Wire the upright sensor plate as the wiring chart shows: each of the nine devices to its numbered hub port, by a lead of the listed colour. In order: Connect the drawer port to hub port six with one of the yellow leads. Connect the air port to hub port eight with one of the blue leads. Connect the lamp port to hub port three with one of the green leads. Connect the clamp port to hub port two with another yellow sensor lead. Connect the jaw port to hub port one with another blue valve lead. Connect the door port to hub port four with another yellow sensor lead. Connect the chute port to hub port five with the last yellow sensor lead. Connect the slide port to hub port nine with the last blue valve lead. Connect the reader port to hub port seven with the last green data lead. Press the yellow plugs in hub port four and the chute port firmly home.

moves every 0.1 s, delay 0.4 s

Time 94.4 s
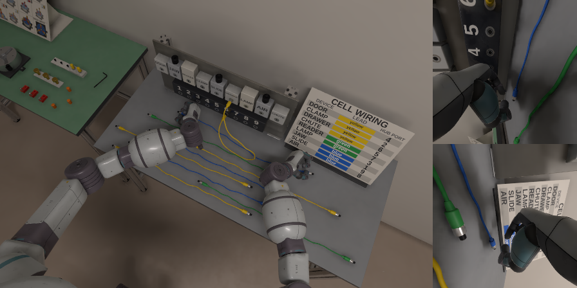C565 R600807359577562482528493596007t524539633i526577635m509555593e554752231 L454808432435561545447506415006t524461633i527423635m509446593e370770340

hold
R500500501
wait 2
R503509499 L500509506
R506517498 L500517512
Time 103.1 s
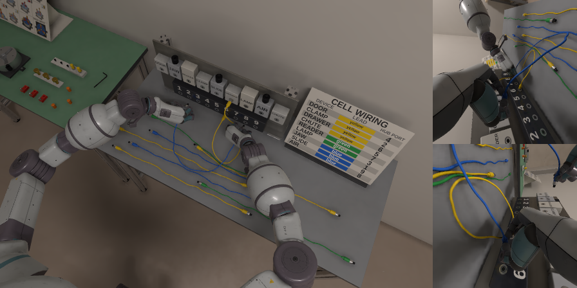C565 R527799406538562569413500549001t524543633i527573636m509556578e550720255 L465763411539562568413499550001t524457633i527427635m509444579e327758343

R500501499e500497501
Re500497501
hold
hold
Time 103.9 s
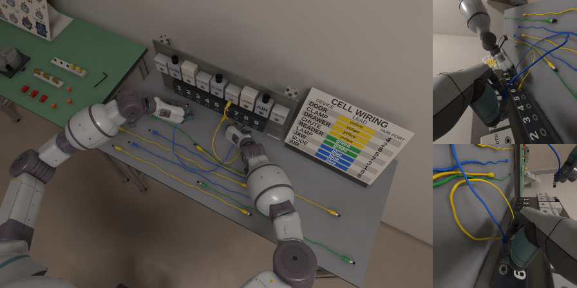C565 R527799406538562569413500549001t524543633i527573636m509556578e550720256 L465763411539562568413500550001t524457633i527427636m509444578e327758343

R503500506
R503500505
R502500503
R502500502
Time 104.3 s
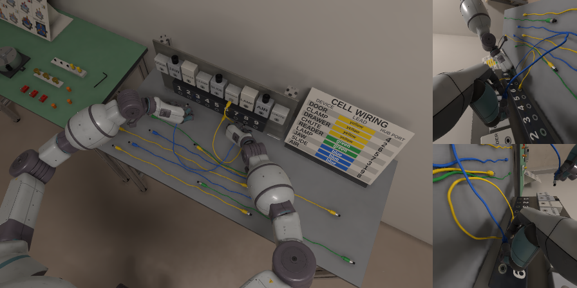C565 R528799408538562569413500549001t524543633i527573636m509556578e549723256 L465763411539563568413500550001t524457633i527427636m509444578e327758343

R502499503
R501500503
R501501502
hold
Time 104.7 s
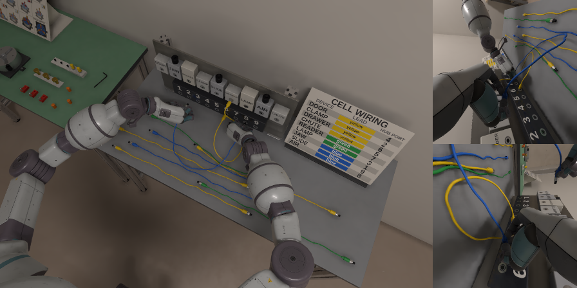C565 R529799409538562569413500548001t524543633i527573636m509556578e548725256 L465763411539563568413500550001t524457633i527427636m509444578e327758343

Ri501493497
hold
hold
R501500502t502509496i502491496m500500501
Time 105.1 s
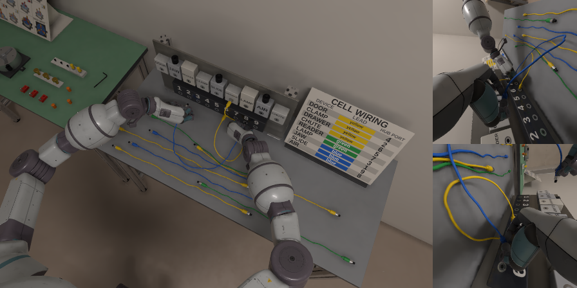C565 R529799410538562569413500549000t524543633i527572636m509556578e548726256 L465763411539563568413500550001t524457633i527427636m509444578e327758343

R501500503t501511495i502489495
R501501503t502513494i503488494
Rt502515493i503486493
R501500503t502517492i503485491
R501501503t502518491i501484490
hold
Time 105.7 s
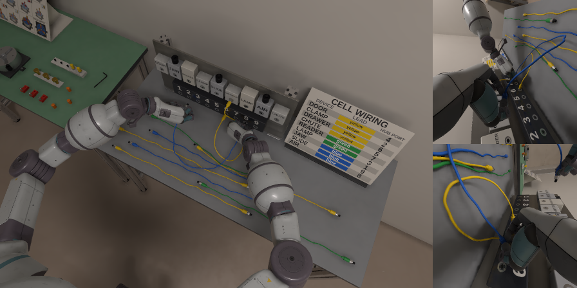C565 R529799410538562569413500549000t524543633i527572636m509556579e548727257 L465763411539562568413500550001t524457633i527427636m509444578e327758343

Ri497485491
R499500502
R499500502t503516491i492490494m500500499
R501500502t503512494i491493496
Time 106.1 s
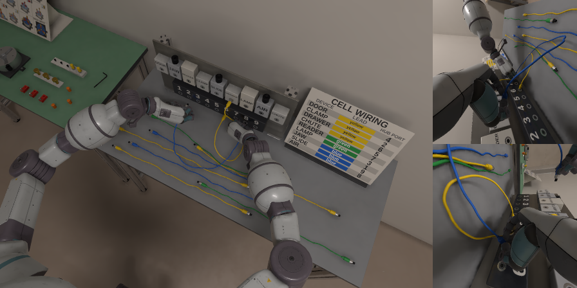C565 R530799411538562569413500549000t525543634i534570636m509556579e548727257 L465763411539562568413500550001t524457633i527427636m509444578e327758343

R501500502t504509496i493494497
R502500503i499490495
R502501504i501491495
R502500505i501490494
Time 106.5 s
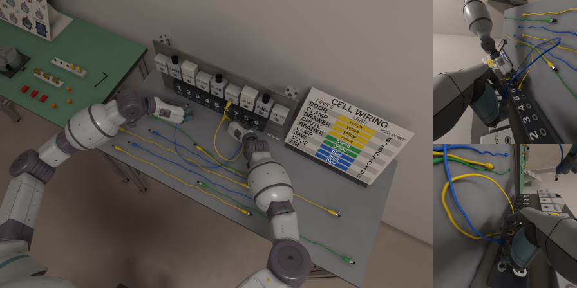C565 R530799411538562569413500549000t521545634i536569635m509556579e547728257 L465763411539563568413500550001t524457633i527427636m509444578e326758343

R503500505t503512495i502488494
R504500505t503513494i503487493
R504500505t502515493i503486492
R504500506t502516492i503484491
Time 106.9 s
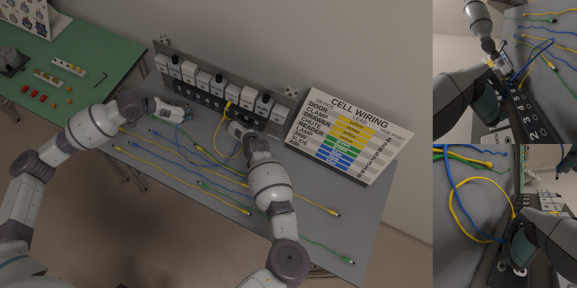C565 R530799413538562569413500548000t523544634i527571637m509556578e546730258 L465763411539563568413500550001t524457633i527427636m509444578e327758343

Rt502518491i503483490
R505500505
hold
hold
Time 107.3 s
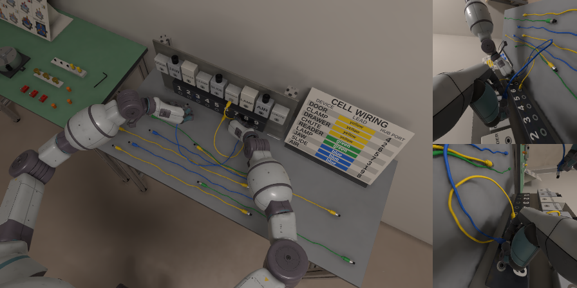C565 R530799413538562569412500548000t524544633i528571636m509556578e546731258 L465762411539562568413500550001t524457633i527427636m509444578e327758343

hold
R502500503t502516492i503485491m500500502
R500501500500500500500t501508496i502493495m500499506e501495500
R497500494t500499499i500502498m500497510
R494499489t500496500i500505499m500499509
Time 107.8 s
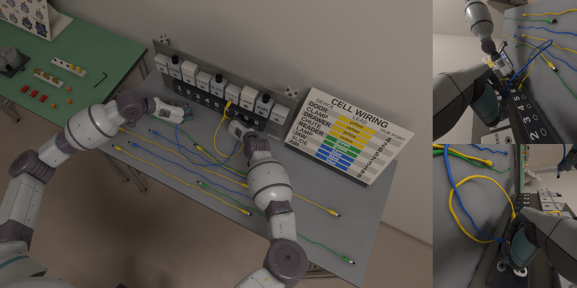C565 R530799413538562569412500548000t524544633i527571636m509556578e546731258 L465762411539562568413500550001t524457633i527427636m509444578e327758343

R493499485500499500500t500495500i499505500m500501508
R492498485t500496501i499504501m500501506
R495500490499499501500t500499501i500501501
R498499497
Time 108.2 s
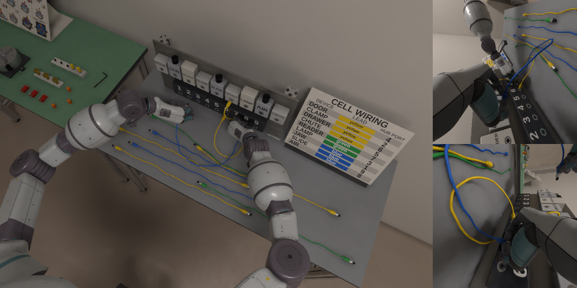C565 R530800412538561569412500548000t524544633i527573635m509554586e547729258 L465763411539563568413500550001t524457633i527427636m509444578e327758343

Rt500501500i500499500
hold
hold
hold
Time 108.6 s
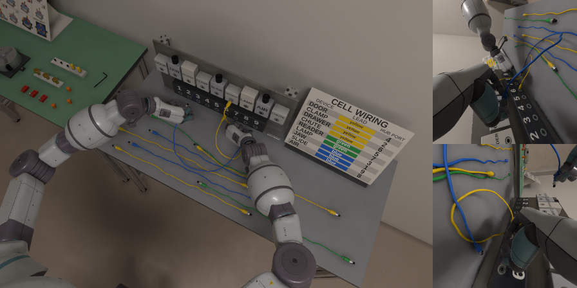C565 R527799407537562569412500547006t524540634i526577636m509554593e550724255 L465763411539562568413500550001t524457633i527427636m509444578e327758343

R500498500
R500498500
hold
hold
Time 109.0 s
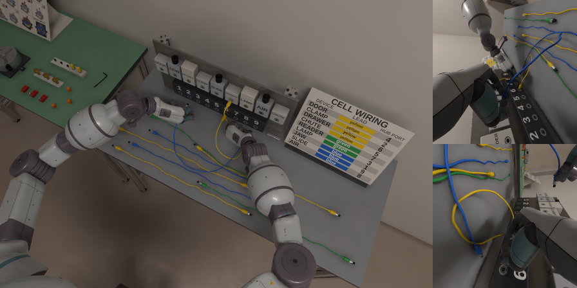C565 R527799407537562569412500547005t524540633i526576636m509554593e550725255 L465763411539563568413500550001t524457633i527427636m509444578e327758343

Rt500501500i500498500
R500500501t500505500i501495500
R501500502i501495500
R502501504t500504500i501495500
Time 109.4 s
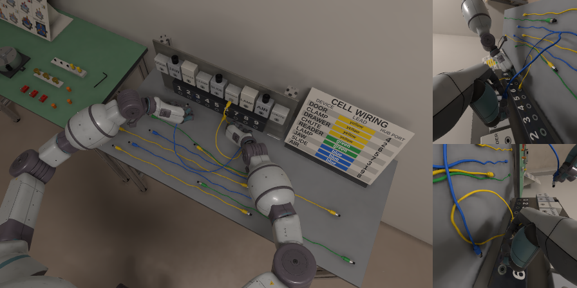C565 R527799407537562569412500547005t524540633i526576636m509554593e550725254 L465763411539563568413500550001t524457633i527427636m509444578e327758343

R503501505t500503500i500495500
R502501505t500503500i500495500
R502500504t500504500i500495500
R502500503t500504500i501495499
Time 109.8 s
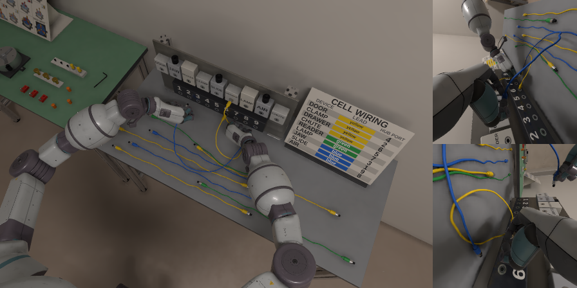C565 R528799408537562569412500547000t524545633i527571636m509554593e549726255 L465763411539563568413500550001t524457633i527427636m509444578e327758343

R502499503t500504500i501495499
Rt500505499
Rt500505499
Rt500506499
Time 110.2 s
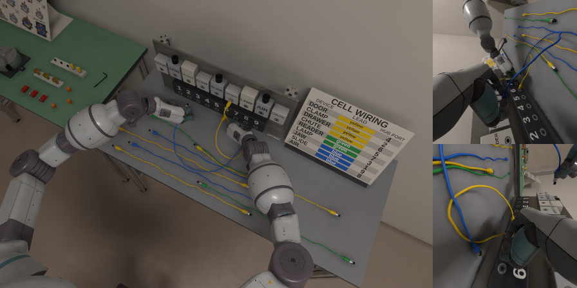C565 R528799410537562569412500547000t524548634i528566636m509554593e548728256 L465763411539563568413500550001t524457633i527427636m509444578e327758343

Rt500503499i500499499
Rt501505496i501494496m500500498
Rt502511493i502489492m500499496
Rt503516490i503483489
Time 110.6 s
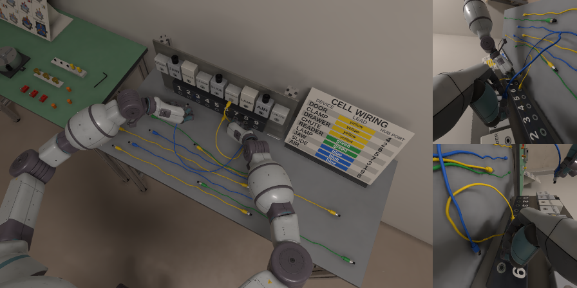C565 R529799410537562569412500547000t523550635i528565637m509554593e548729256 L465763411539563568413500550001t524457633i527427636m509444578e327758343

Rt504517490i504483489m500500496
R501501500m500500496
Rm500500496
R500501500t504517490m500500496
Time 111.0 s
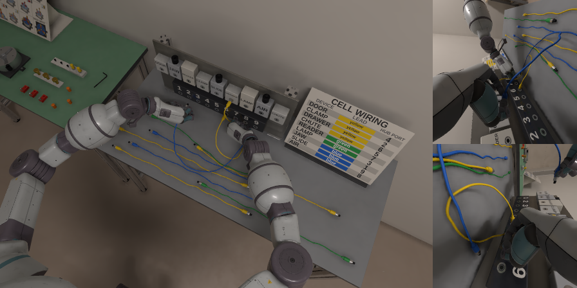C565 R529799410537562569412500547000t523551633i528564635m509554590e548729256 L465763411539563568413500550001t524457633i527427636m509444578e327758343

Rm500500496
Rm500500496
Rm500500496
Rm500501497
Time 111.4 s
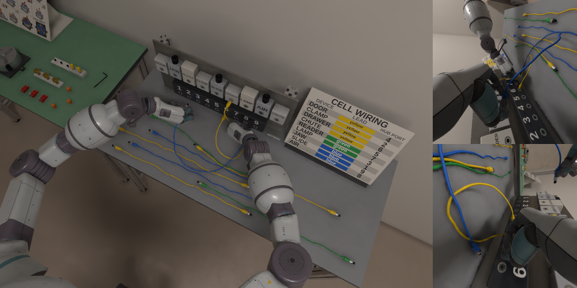C565 R529799410537562569412500547000t523551633i528564635m509554586e548729256 L465763411539563568413500550001t524457633i527427636m509444578e327758343

R501500502m500501498
R502500503m500502498
Rm500501499
hold
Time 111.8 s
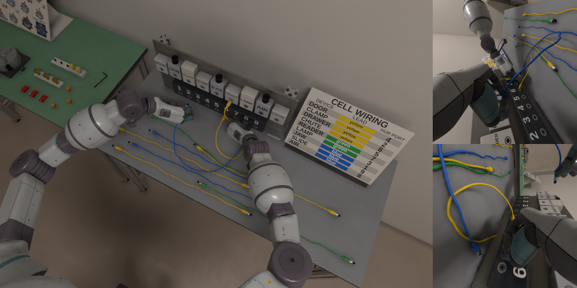C565 R529799410537562569412500547000t523551633i528564635m509554581e548729256 L465763411539563568413500550001t524457633i527427636m509444578e327758343

hold
hold
R500500501
R501500502
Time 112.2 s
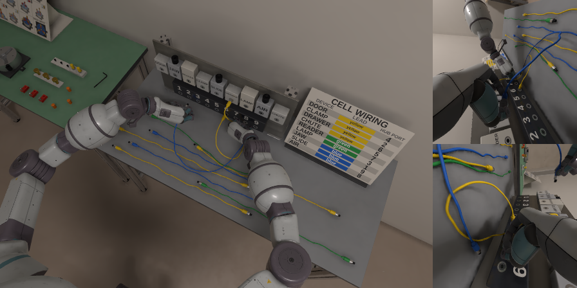C565 R529799411537562569412500547000t523551633i528564635m509556579e548730256 L465763411539563568413500550001t524457633i527427636m509444578e327758343

R501500502
hold
hold
hold
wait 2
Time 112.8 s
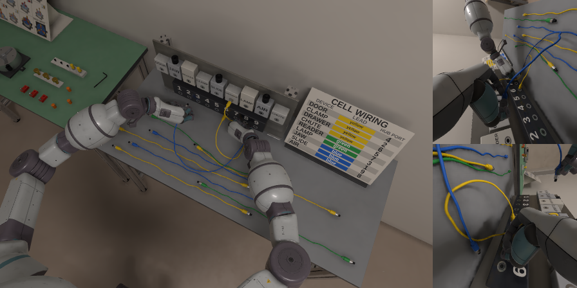C565 R530799412537562569412500547000t523551633i528564635m509556579e547731256 L465763411539563568413500550001t524457633i527427636m509444578e327758343

hold
hold
hold
hold
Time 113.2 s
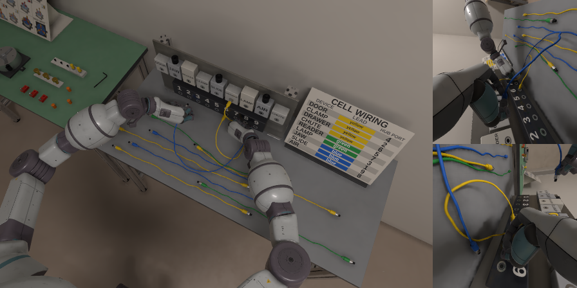C565 R530799412537562569412500547000t523551633i528564635m509556579e547731257 L465763411539563568413500550001t524457633i527427636m509444578e327758343

hold
hold
hold
hold
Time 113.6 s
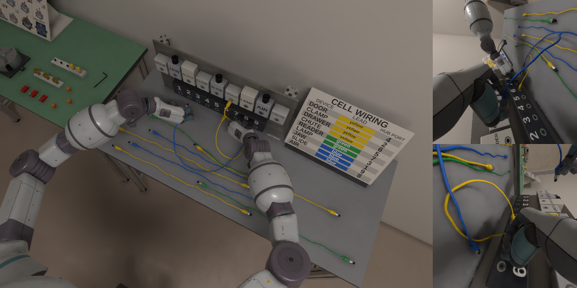C565 R530799412537562569412500547000t523551633i528564635m509556579e547731257 L465763411539563568413500550001t524457633i527427636m509444578e327758343

hold
hold
hold
hold
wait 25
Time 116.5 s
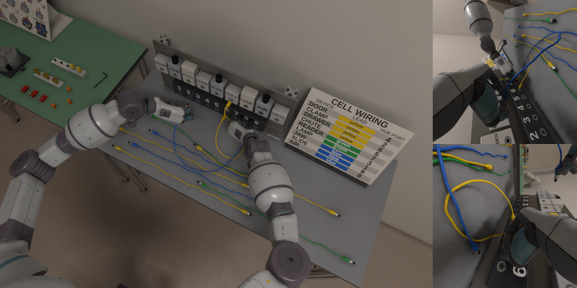C565 R530799412537562569412500547000t523551633i528564635m509556579e547731257 L465763411539563568413500550001t524457633i527427636m509444578e327758343

hold
hold
hold
hold
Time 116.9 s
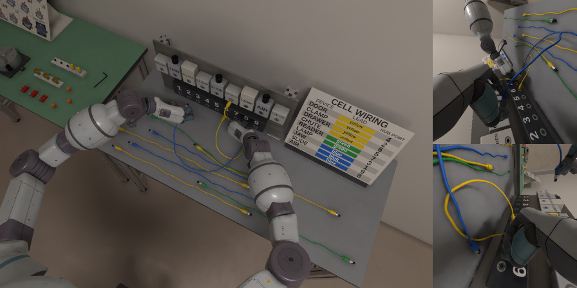C565 R530799412537562569412500547000t523551633i528564635m509556579e547731257 L465763411539563568413500550001t524457633i527427636m509444578e327758343

hold
Lt502492496m500500501
hold
hold
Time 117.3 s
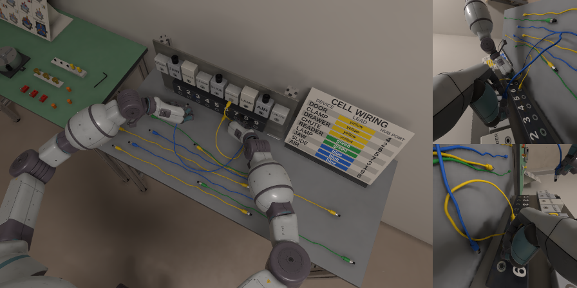C565 R530799412537562569412500547000t523551633i528564635m509556579e547731257 L465763411539563568413500550001t524457633i527427636m509444578e327758343

hold
hold
hold
hold
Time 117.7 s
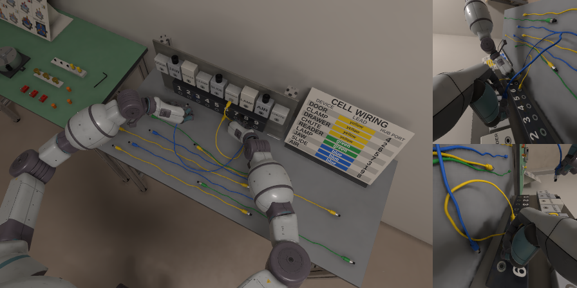C565 R530799412537562569412500547000t523551633i528564635m509556579e547731257 L465763411539563568413500550001t524457633i527427636m509444579e327758343

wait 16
R500499500
R500498500
Re500494501
hold
hold
hold
hold
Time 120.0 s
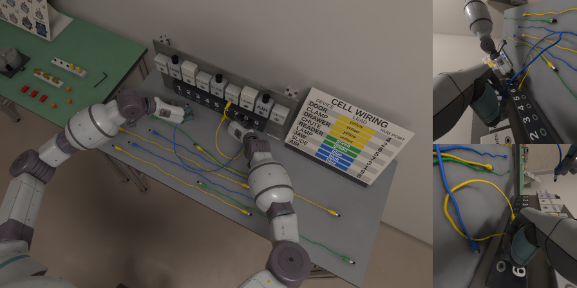C565 R530799412537562569412500547000t523551633i528564635m509556579e547730256 L465763411539563568413500550001t524457633i527427636m509444579e327758343

hold
hold
hold
hold
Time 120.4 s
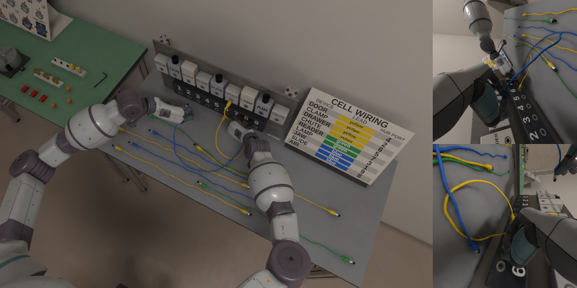C565 R530798412537562569412500547000t523551633i528564635m509556579e547729257 L465763411539563568413500550001t524457633i527427636m509444579e326758343

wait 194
Lt500492496
hold
hold
hold
hold
hold
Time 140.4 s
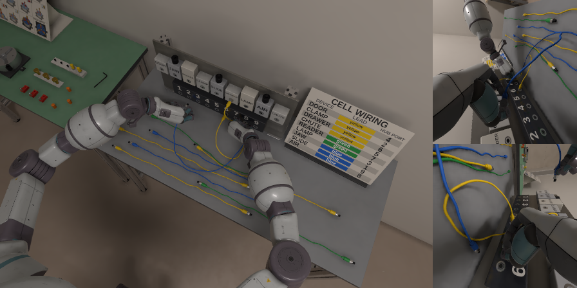C565 R530798412537562569412500547000t523551633i528564635m509556579e547729257 L465763411539563568413500550001t524457633i527427636m509444579e327758343

hold
hold
hold
hold
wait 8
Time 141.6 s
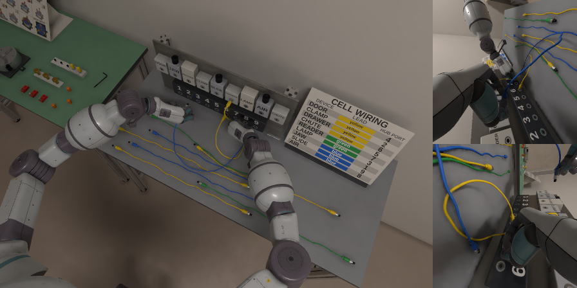C565 R530798412537562569412500547000t523551633i528564635m509556579e547729257 L465763411539563568413500550001t523457633i527427636m509444579e327758343

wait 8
Lt503492496i501505499
hold
hold
hold
hold
hold
hold
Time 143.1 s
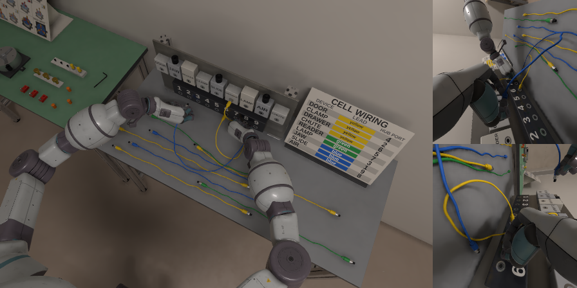C565 R530798412537562569412500547000t523551633i528564635m509556579e547729257 L465763411539563568413500550001t524456633i527426637m509444579e327758343

hold
hold
hold
hold
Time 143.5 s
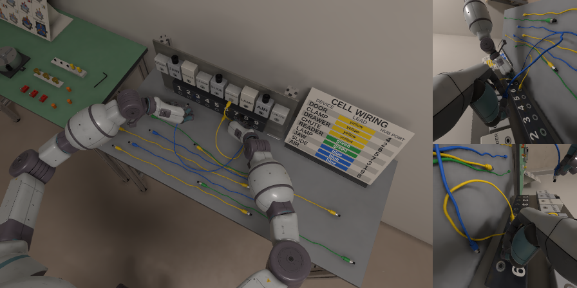C565 R530798412537562569412500547000t523551633i528564635m509556579e547729257 L465763411539563568413500550000t524456632i527426637m509444579e327758343

hold
Lt501494497i501506497
hold
hold
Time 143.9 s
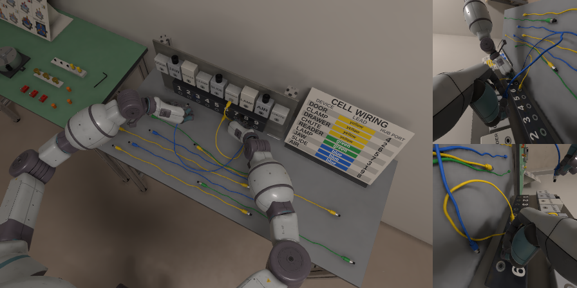C565 R530798412537562569412500547000t523551633i528564635m509556579e547729257 L465763411539563568413500550000t524456632i527426637m509444579e327758343

hold
hold
hold
hold
hold
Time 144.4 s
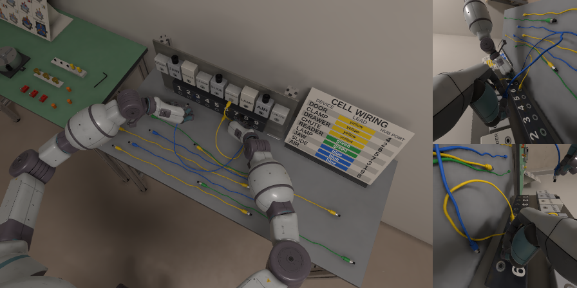C565 R530798412537562569412500547000t523551633i528564635m509556579e547729257 L465763411539563568413500550000t524456632i527426637m509444579e327758343

hold
hold
hold
hold
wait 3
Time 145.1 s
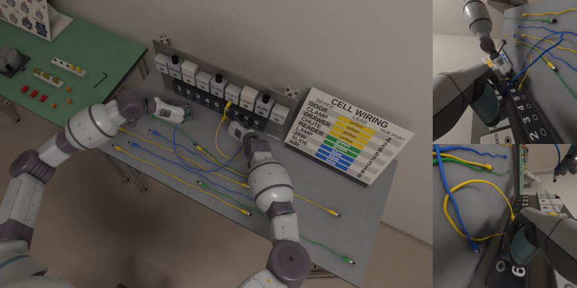C565 R530798412537562569412500547000t523551633i528564635m509556579e547729257 L465763411539563568413500550000t524456632i527426637m509444579e327758343

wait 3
Li501507496
hold
R500500499501500500500
R499500493t503511493i502490493m500499503
R500501486501500501500t502499497i500503498m500500507
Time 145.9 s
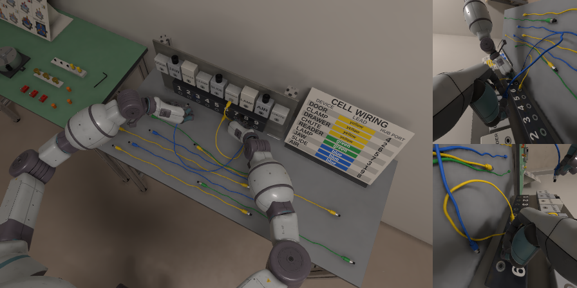C565 R530798412537562569412500547000t523551633i528564635m509556579e547729257 L465763411539563568413500550000t524456632i527426637m509444579e327758343

R504505482501499502500t500489500i498513500m500499512
R508511481502499503500t500487502i497515501m500499511
R511516485502499503500t500490502i498511502m500500507
R512515491502499503500t500495500m500500503
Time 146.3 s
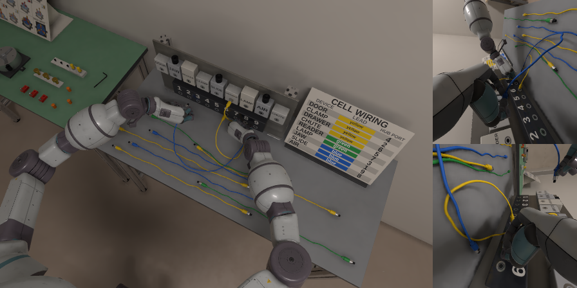C565 R529799410537561570412499547000t524551633i530564635m509555580e549728254 L465763411539563568413500550000t524456632i527427636m509444579e327758343

R511514495i499501500 L500500501
R508511497501500501500
R504505498
hold
